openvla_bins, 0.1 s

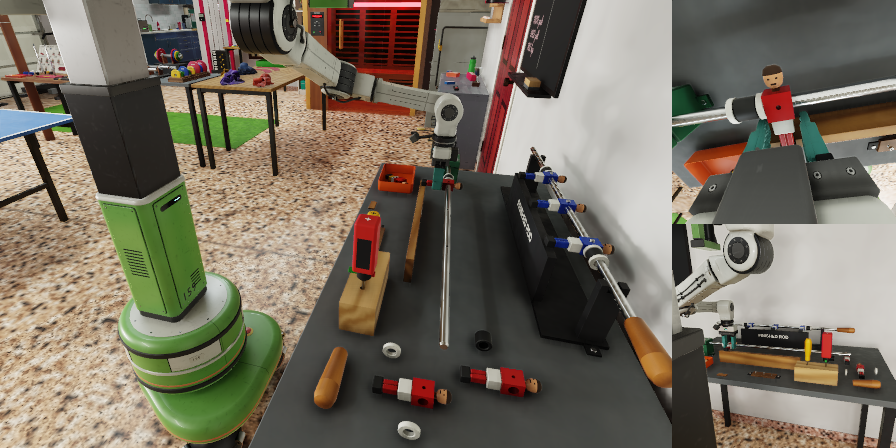R 318 -130 1155, 0 86 50, -26 48 -83, 43. Base. Camera 1366, 0 -86 -50

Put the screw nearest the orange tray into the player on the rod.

128 126 127 128 128 128 116 128 128 128
